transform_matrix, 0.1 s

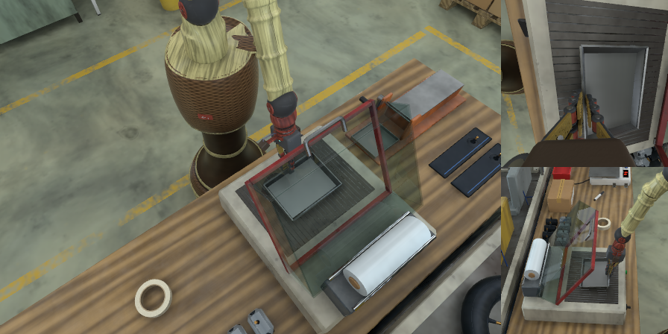R 427 357 145, 16 15 -98, 69 69 22, 5. Camera 985 345 1084, -50 -11 -86, -15 99 -4
matrix: -0.709 0.688 0.158 0.427 0.705 0.692 0.152 0.357 -0.005 0.219 -0.976 0.145; gripper: 0.005

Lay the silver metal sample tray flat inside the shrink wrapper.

matrix: -0.708 0.694 0.128 0.427 0.706 0.696 0.130 0.357 0.001 0.183 -0.983 0.135; gripper: 0.023
